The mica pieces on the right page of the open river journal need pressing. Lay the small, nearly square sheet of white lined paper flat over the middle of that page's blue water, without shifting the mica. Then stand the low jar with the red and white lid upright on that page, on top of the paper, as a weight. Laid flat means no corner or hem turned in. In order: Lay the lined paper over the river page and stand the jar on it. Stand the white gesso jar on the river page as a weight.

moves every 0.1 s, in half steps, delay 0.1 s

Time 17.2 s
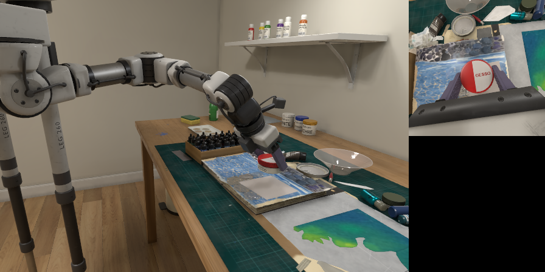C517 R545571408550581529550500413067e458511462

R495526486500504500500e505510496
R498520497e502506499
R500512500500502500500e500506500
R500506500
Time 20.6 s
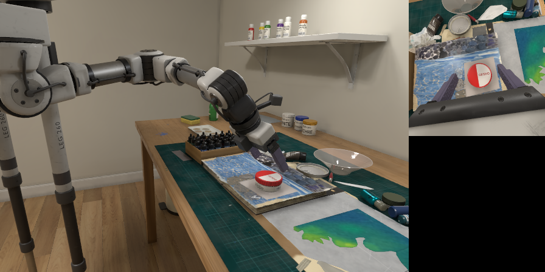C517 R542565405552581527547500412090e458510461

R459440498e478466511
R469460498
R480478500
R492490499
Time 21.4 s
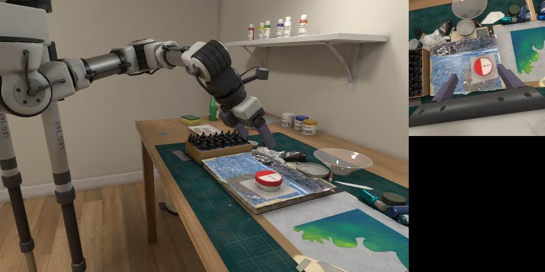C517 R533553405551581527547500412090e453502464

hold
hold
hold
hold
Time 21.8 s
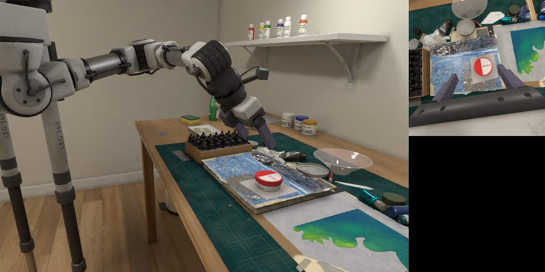C517 R534553405551581527547500412090e453502464

hold
hold
hold
hold
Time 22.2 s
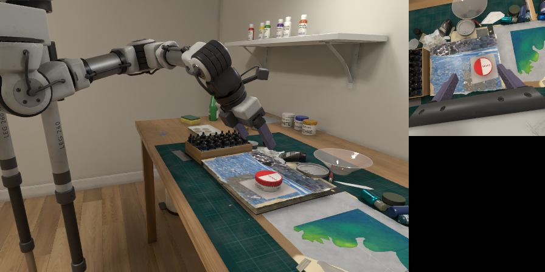C517 R534553405551581527547500412090e453502464

done
